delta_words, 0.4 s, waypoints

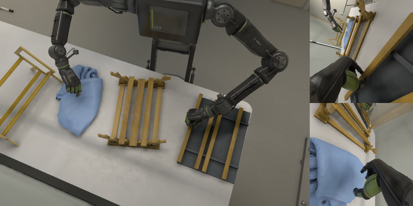R -446 1158 644, -27 90 -34, 79 0 -62, 34, tips 15 13 125, 15 80 125, 6 43 75, -10 40 67, -21 39 60. L 175 1216 475, -18 90 -39, 93 3 -36, 5, tips 15 -33 124, 15 -62 125, 7 -44 69, -10 -40 61, -21 -40 56. Base. Camera 2009, -1 90 44, 100 1 0

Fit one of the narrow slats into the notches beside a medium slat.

R right 0 close 1t500500500i500500500m500500500r500500499l500500499 L left 24 up 68 away 6 close 5t502485495i502515495m500500496r500500496l500499497 B500500500
